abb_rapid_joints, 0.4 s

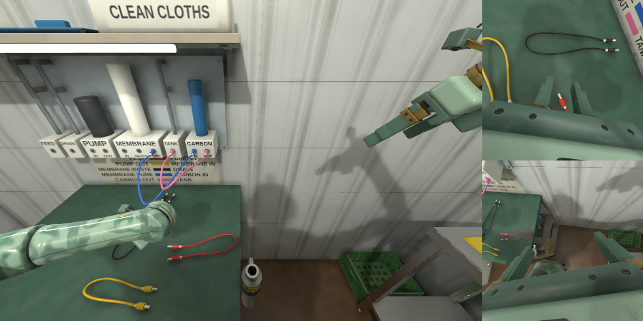R joints 107 70 -61 116 137 -117 69, 427 -307 485, 52 20 -83, 34 -94 -1, 110. L joints 65 49 -85 118 78 -127 173, 450 296 128, 39 46 -80, 84 -53 11, 32. Torso joints 423. Base. Head 0 33. Camera 130 0 620, 84 0 -55, 0 -100 0
T_ROB_R: MoveAbsJ [107.2,69.7,-61.0,116.5,136.9,-117.1,69.3], vmax, fine, tool0;
T_ROB_R: g_MoveTo 110.0;
T_ROB_L: MoveAbsJ [64.8,49.1,-84.8,118.1,78.2,-127.4,172.8], vmax, fine, tool0;
T_ROB_L: g_MoveTo 32.3;
Set_torso [422.5];
Set_base [0.0,0.0,0.0];
Set_head [0.0,33.1];

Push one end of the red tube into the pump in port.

T_ROB_L: MoveAbsJ [36.3,37.0,-50.8,113.3,71.8,-149.1,172.2], vmax, fine, tool0;
Set_base [0.0,0.1,0.0];
